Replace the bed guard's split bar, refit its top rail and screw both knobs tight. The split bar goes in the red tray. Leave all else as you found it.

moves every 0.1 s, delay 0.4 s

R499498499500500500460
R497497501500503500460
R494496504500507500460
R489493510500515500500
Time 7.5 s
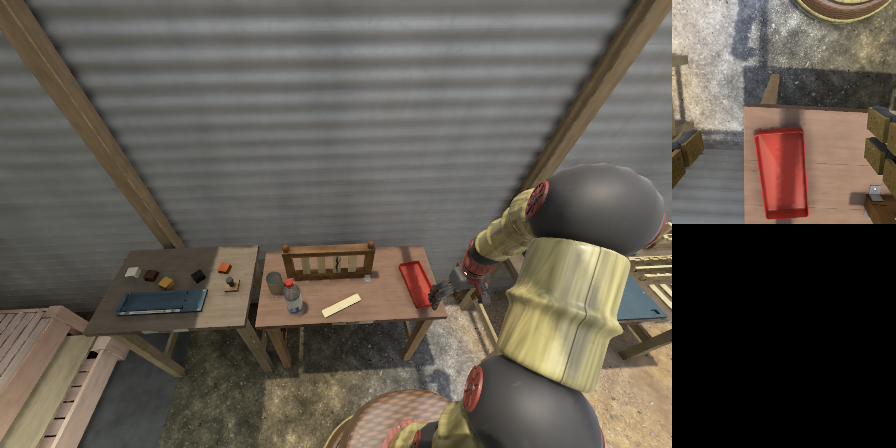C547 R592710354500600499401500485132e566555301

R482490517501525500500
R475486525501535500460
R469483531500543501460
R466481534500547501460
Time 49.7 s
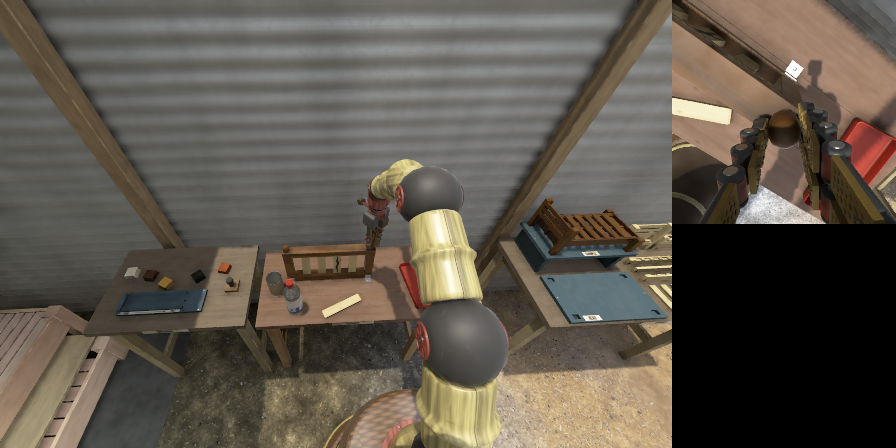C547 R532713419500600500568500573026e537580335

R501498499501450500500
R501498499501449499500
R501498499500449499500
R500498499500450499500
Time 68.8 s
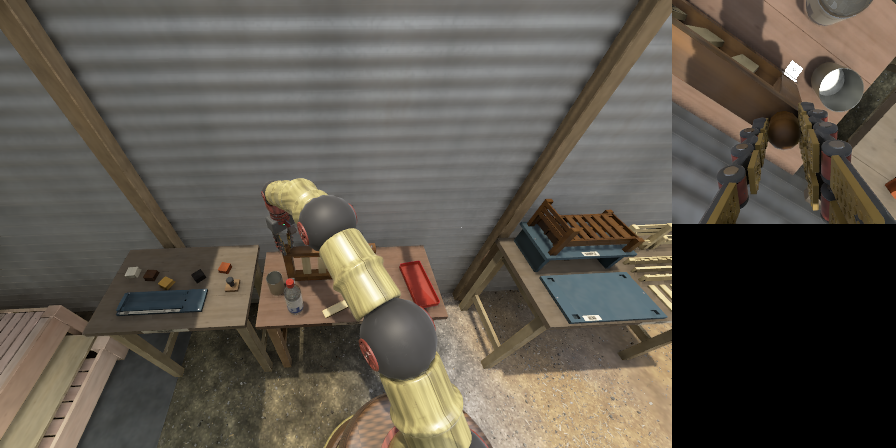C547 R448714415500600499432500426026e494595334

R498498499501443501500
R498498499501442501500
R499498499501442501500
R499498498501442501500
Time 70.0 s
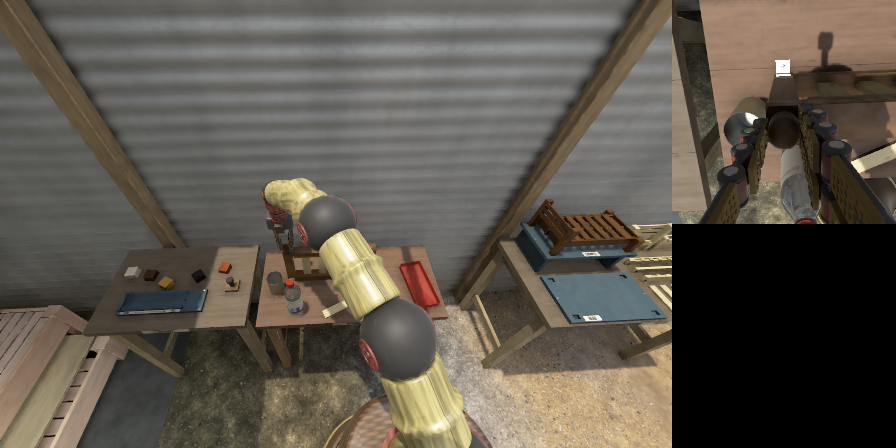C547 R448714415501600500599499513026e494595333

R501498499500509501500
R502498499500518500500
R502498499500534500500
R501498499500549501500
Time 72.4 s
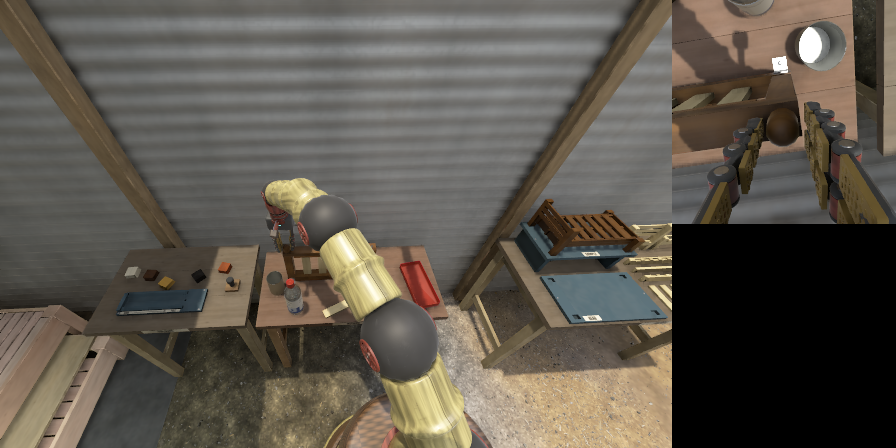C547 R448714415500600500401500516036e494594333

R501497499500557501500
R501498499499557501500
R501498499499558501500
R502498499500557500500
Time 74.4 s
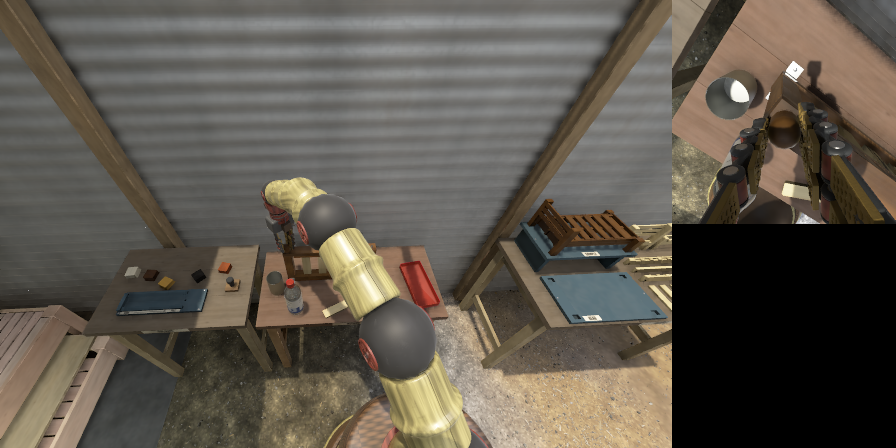C547 R447714415500600500570500571026e494594334

R501498500501442500500
R501498500501442500500
R501498500501442500500
R501498500501442500500
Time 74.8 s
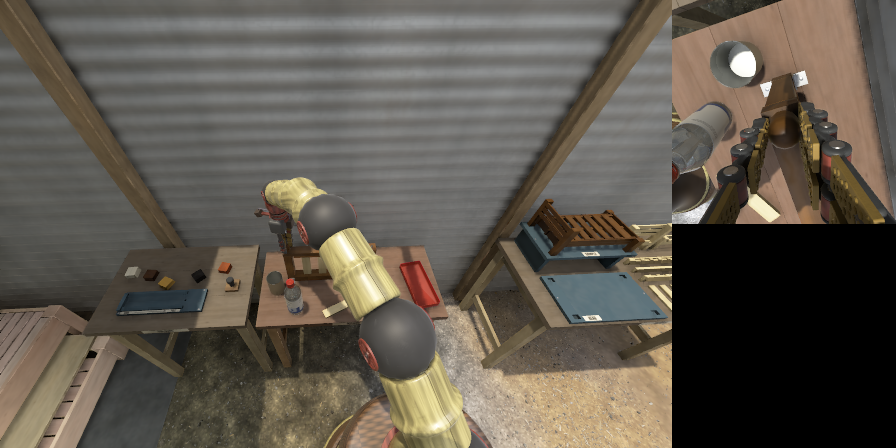C547 R447714415500600500521500598026e494594334

R501498500502442500500
R500498501502443500500
R500498501501443500500
R500498501501442501500
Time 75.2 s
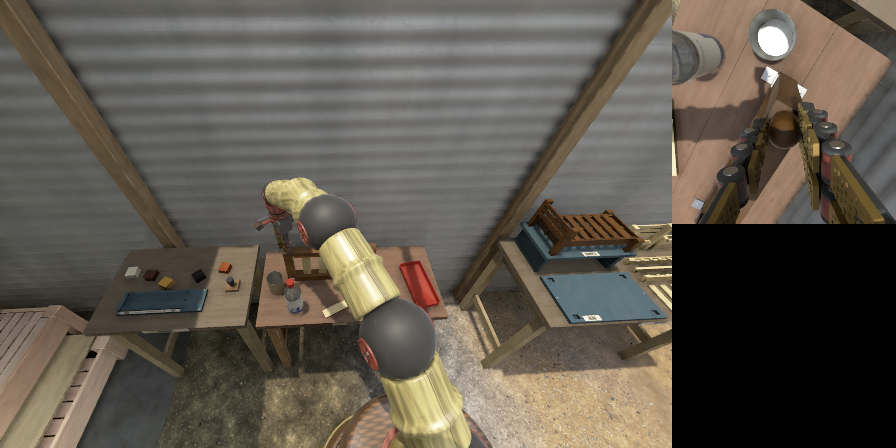C547 R447714415500600499433501575026e494595334

R500498501501442501500
R499498501501442501500
R499498500501442501500
R499498500501442501500
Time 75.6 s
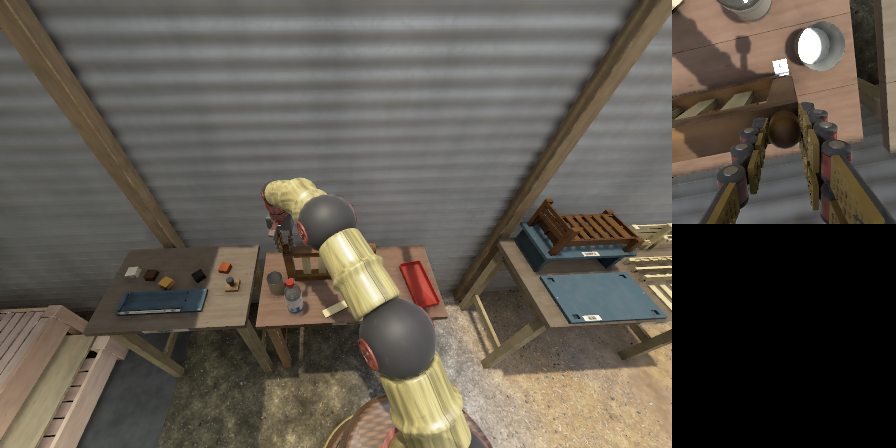C547 R448714415501600499400501501026e493595334

R499498500501443501500
R499498500501443501500
R499498499501442501500
R499498499501442501500
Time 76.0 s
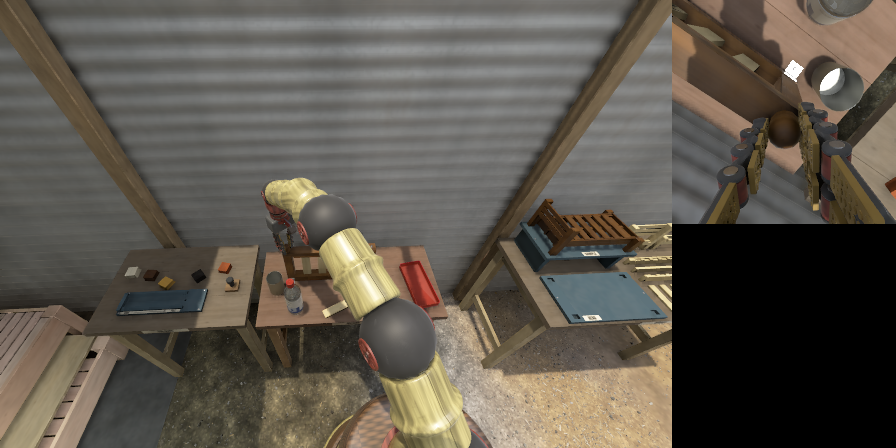C547 R448714415501600499432500426026e493595334

R499498499501442500500
R499498499501442500500
R499498499501442501500
R499498498501443501500
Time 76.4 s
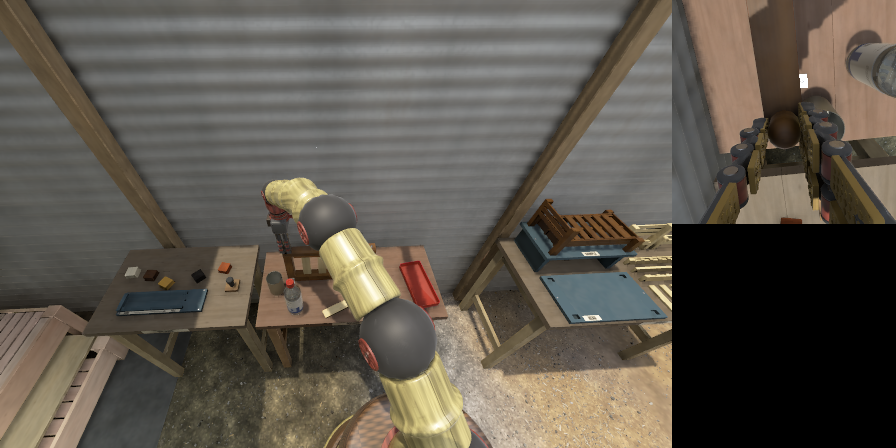C547 R448714415500600500509500400026e493595334

R500498498501443500500
R500498498501444500500
R500498498501453501500
R500498498500465501510
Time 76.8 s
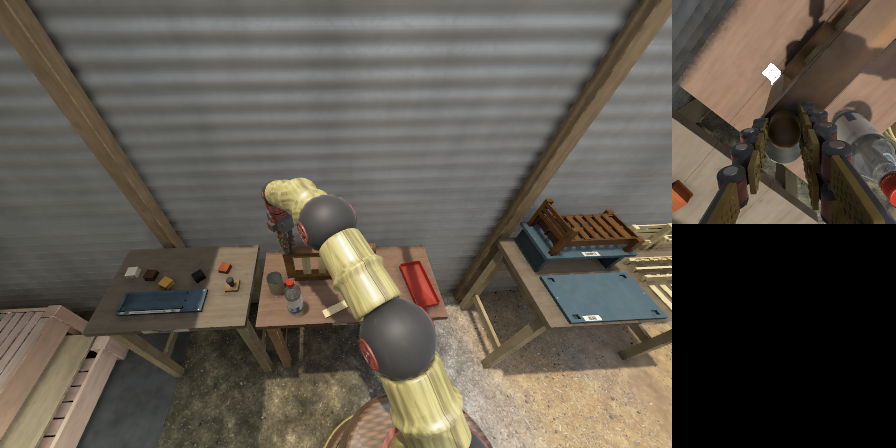C547 R448714415500600500580499440026e494595334

R500498498500481500500
hold
hold
R501498498500503501500
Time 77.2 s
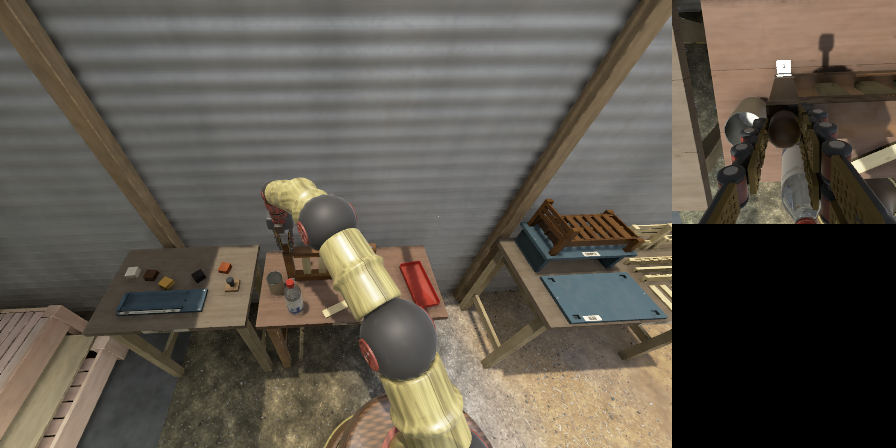C547 R448714415500600500599500513026e494594333

R501498499500509501500
R502498499500518500500
R502498499500534500500
R501498499500549500500
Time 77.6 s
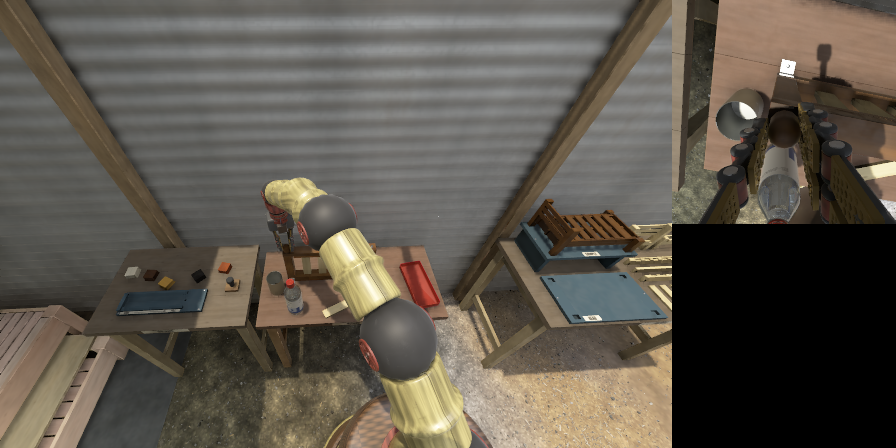C547 R447714415500600500596500529027e494594333

R501498499500556501500
R501498498500558501500
R502498498499558500500
R502498499499558500500
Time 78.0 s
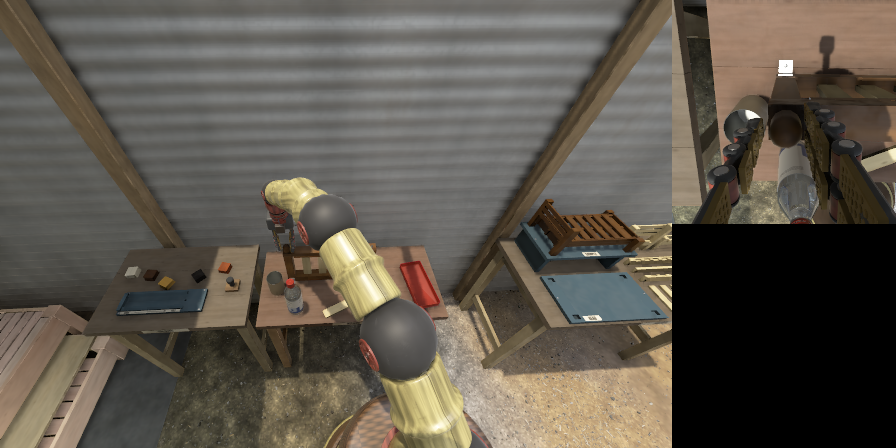C547 R447714415500600500600500503037e494594333

R501498500500557500500
R501498499500557501500
R501498498500558501500
R502498499500558501500
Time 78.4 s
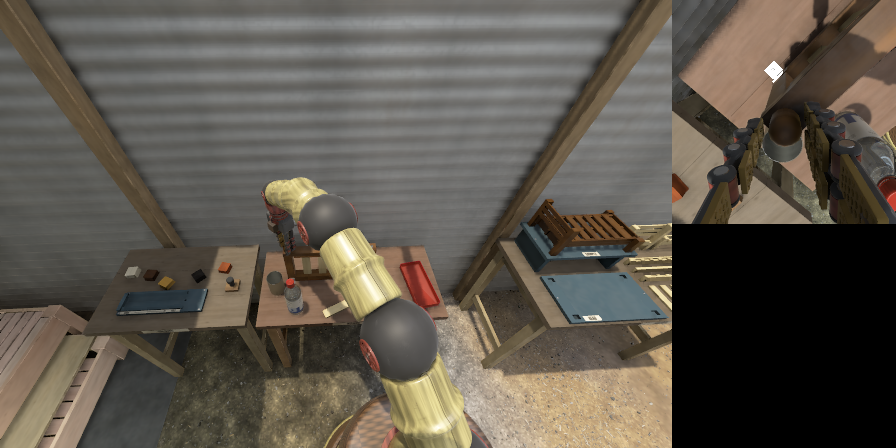C547 R447714415500600500570500428037e494594333

R501498499499558500500
R501498499499557500500
R501498499500557500500
R501498499500558501500
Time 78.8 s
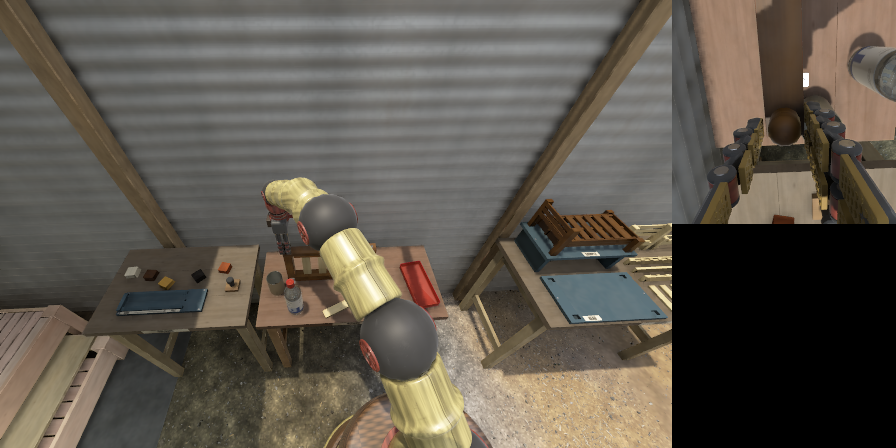C547 R448714415500600500494500400037e494594333

R501497499500558501500
R502498499500558501500
R501498499500557501500
R501498498499557501500
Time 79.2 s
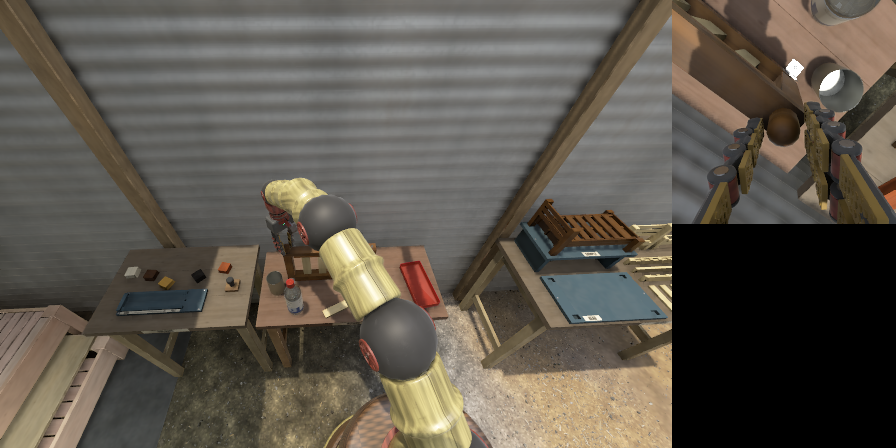C547 R448714415500600500422500437037e494594333

R501498499499558501500
R502498499499558500500
R502498499500558500500
R501498499500557500500
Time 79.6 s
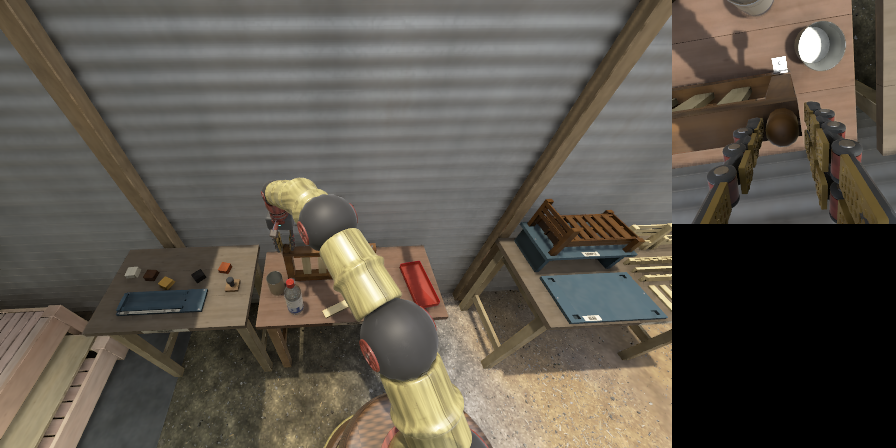C547 R447714415500600501401500516037e494594333

R501498499500557501500
R501498499500558501500
R501497499500558501500
R501497498500556501500
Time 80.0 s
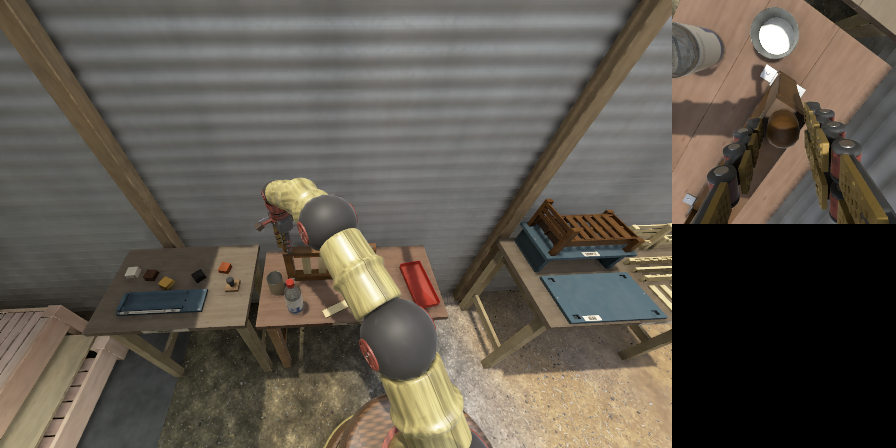C547 R448714415500600500446500584037e494594333

R501498498500549500500
R501498499499539500480
R501499499500523500500
R501498500500510500500
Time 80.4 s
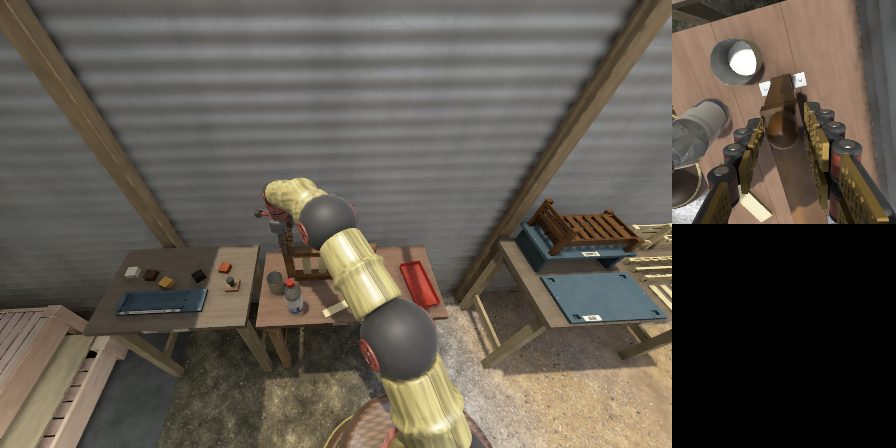C547 R447714415500600500526500597037e494594333

hold
hold
hold
hold
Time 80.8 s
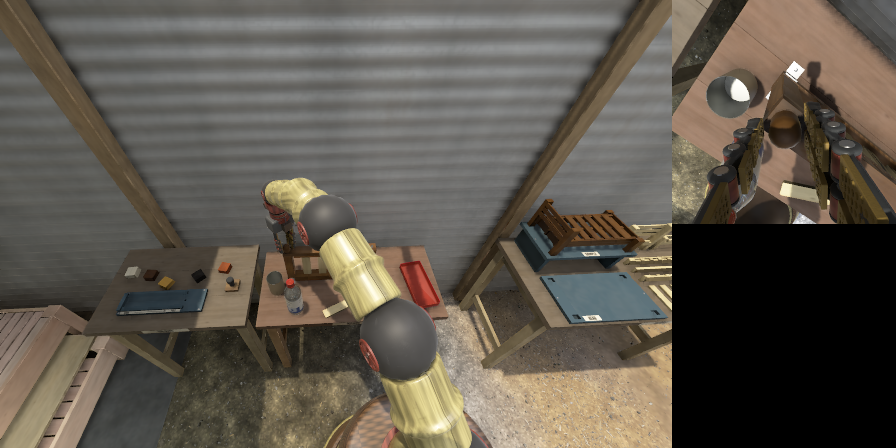C547 R448714415500600500573500568037e494594333

R501498498
hold
hold
R501498498500488501500
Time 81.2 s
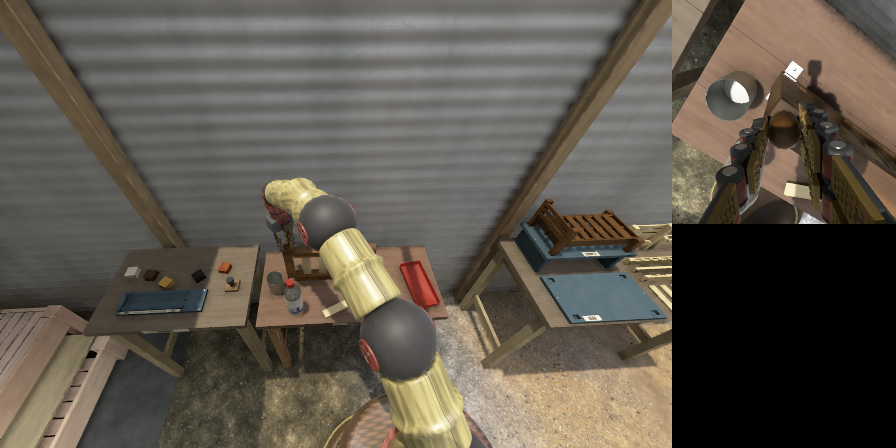C547 R447714415500600500575500566027e494595333

R501498498500475500500
R501498498501460500500
R501498499501449500500
R502498499501443500500
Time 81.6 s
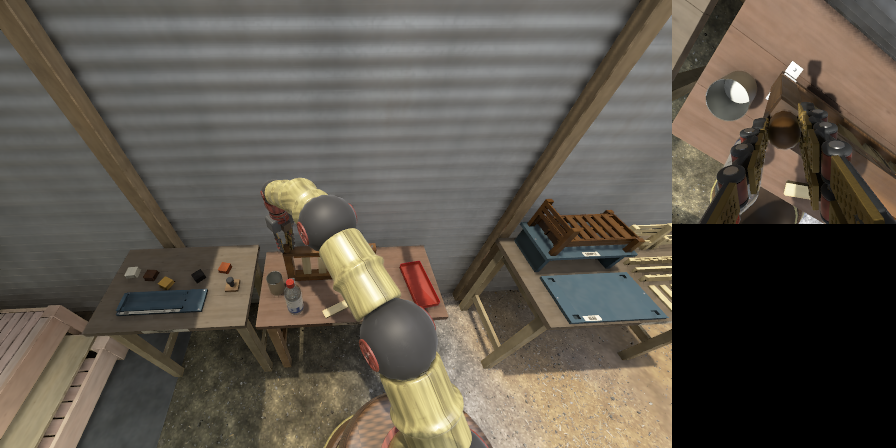C547 R447714415500600500575500567026e494595333

R502498499501442500500
R502498499501442499500
R501498500501443500500
R501498500501443500500
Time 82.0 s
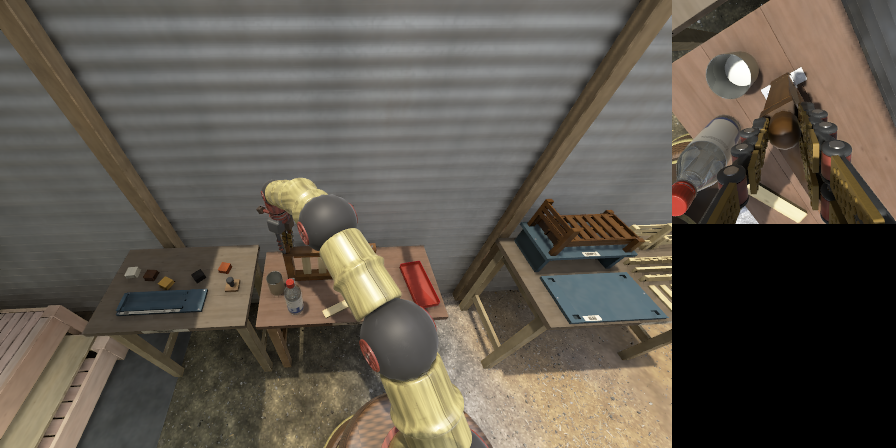C547 R447714415500600500531500595026e494594333

R501498500501442500500
R501498500501442500500
R501498501502442500500
R501498501502442500500
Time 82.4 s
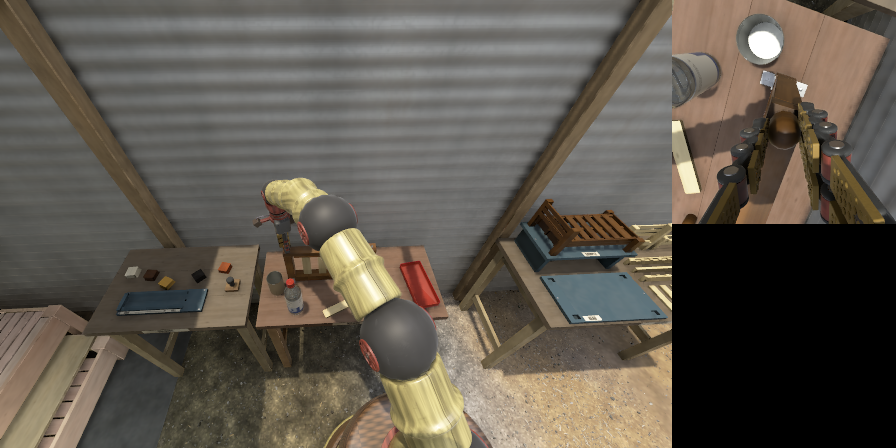C547 R448714415500600499450501587026e494595334

R500498501501442500500
R500498501501443500500
R500498501501443501500
R499498501501442501500
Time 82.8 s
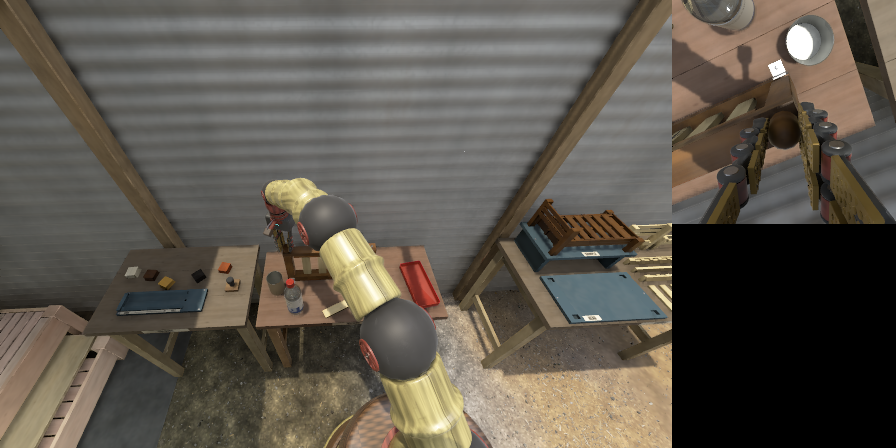C547 R448714415500600499402500521026e494595334

R499498501501442500500
R499498500501442501500
R499498500501442501500
R499498500501442500500
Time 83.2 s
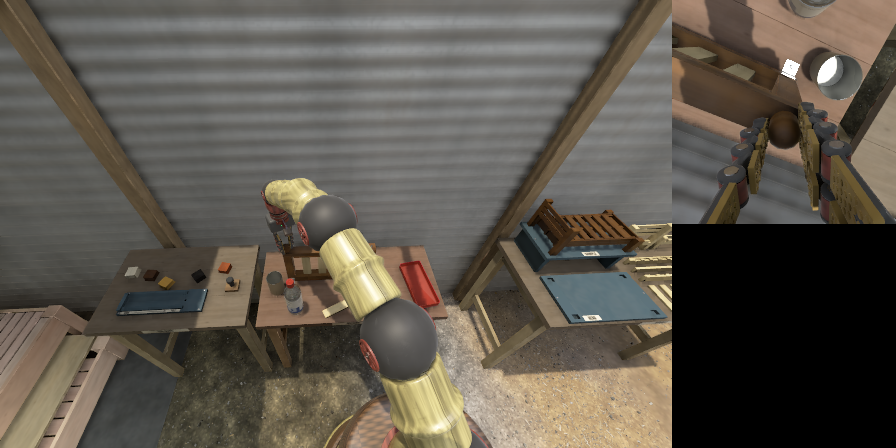C547 R448714415500600499418500442026e494595334

R499498500501443500500
R499498499501443501500
R499498499501442501500
R499498499501442501500
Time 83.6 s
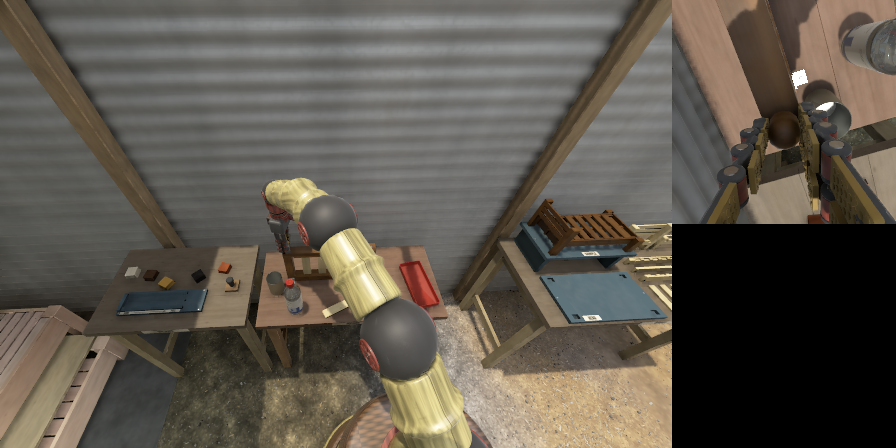C547 R448714415500600499488499401026e494595334

R499498498501442501500
R499498498501442500500
R499498498501444501500
R500498498501453501500
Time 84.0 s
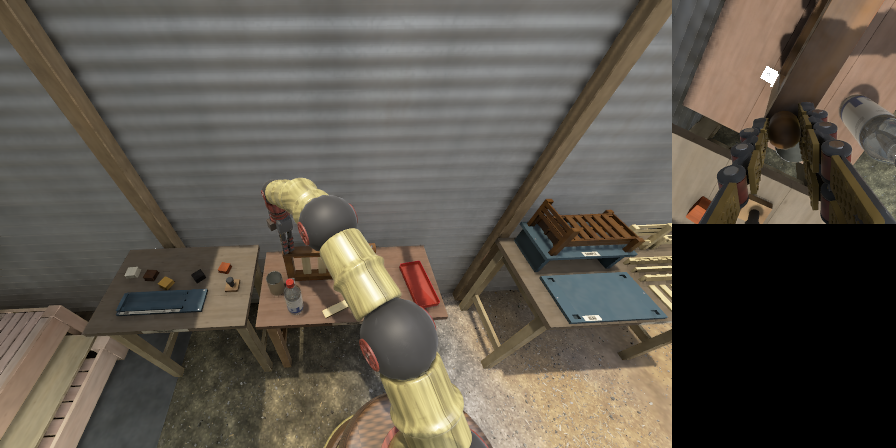C547 R448714415500600499566499424026e494595334

R500498498501465501511
R500498498500481501500
hold
hold
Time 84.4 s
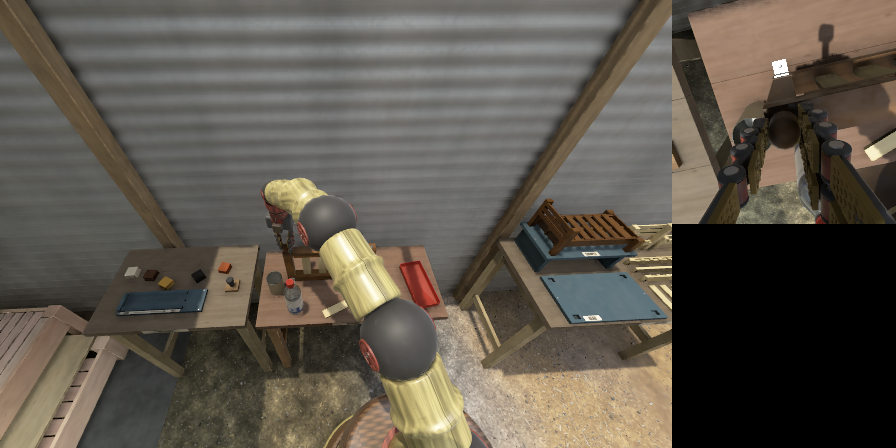C547 R448714415500600500600500497026e494595333

R501498498501503500500
R502498499500509500500
R502498499500518501500
R502498499500534501500
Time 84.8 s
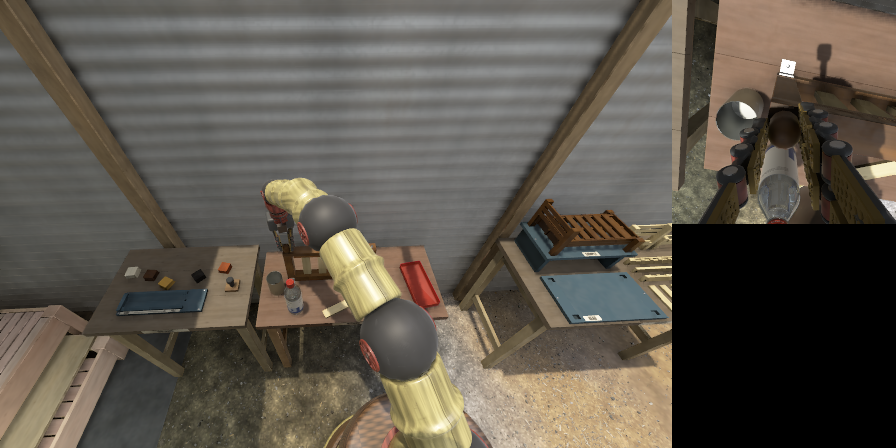C547 R447714415500600500595500530029e494595333

R501498499500549500500
R501498499499556500500
R501499499500558501500
R501498499500558501500
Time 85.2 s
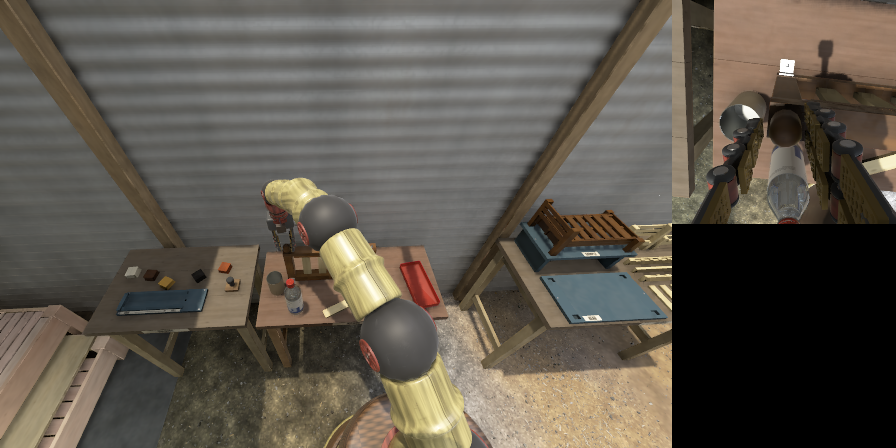C547 R448714415500600500599500517037e494594333

R501497498500558500500
R501498499499557500500
R501498499499557501500
R502498499500558501500
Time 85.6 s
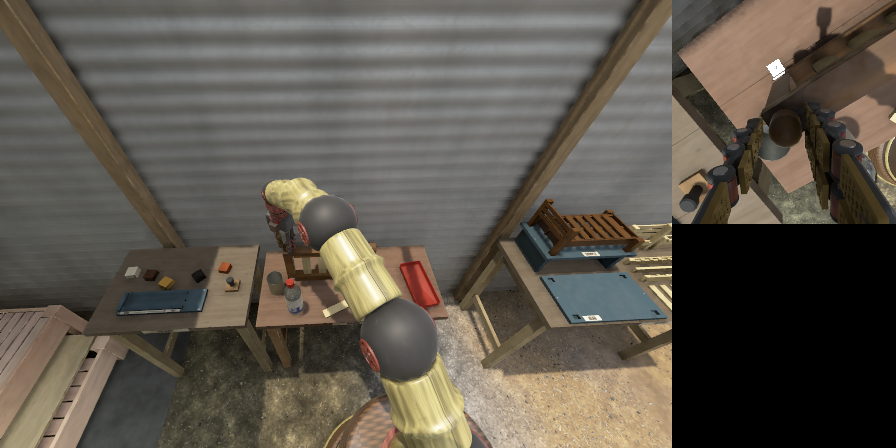C547 R448714415500600500583500444037e494594333

R502497499500558500500
R501498499499558500500
R501499499499557501500
R501499499500557501500
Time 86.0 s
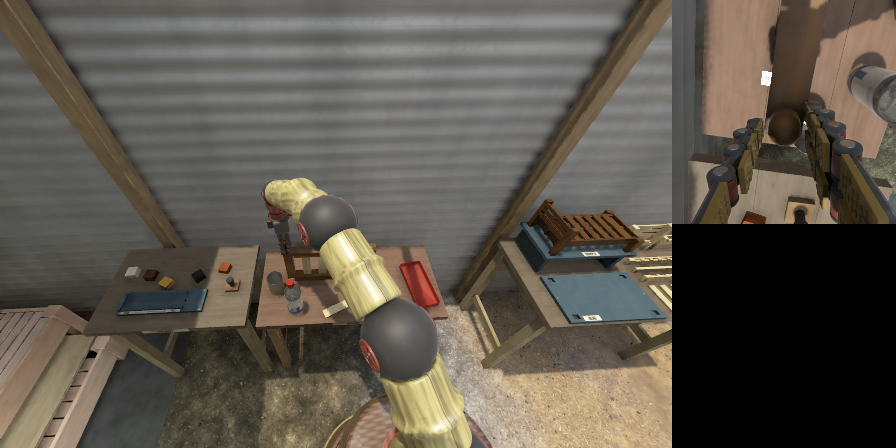C547 R447714415500600500515500401037e494595333

R502498499500558500500
R501497499500558500500
R501498499500558501500
R501498499500557501500
